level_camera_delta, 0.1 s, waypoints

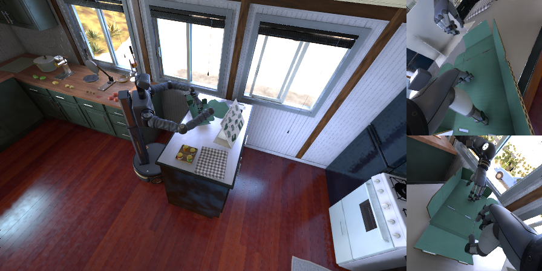R 80 1243 1419, -2 99 11, -17 -11 98, 22, tips 18 22 106, 16 75 107, 6 44 75, -10 40 66, -21 39 59. L -16 1312 1642, 3 100 -1, -62 3 78, 96, tips 15 12 123, 21 -106 124, 5 -106 126, -12 -107 122, -28 -104 102. Base. Camera 1327, 3 73 68, 100 -4 0

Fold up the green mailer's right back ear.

R551513531499505500503t499498501i500500500m500500500r500500500l500500500 L500512500502500503500t503500500i500500500m499495499r500500500l500500500 B500500500
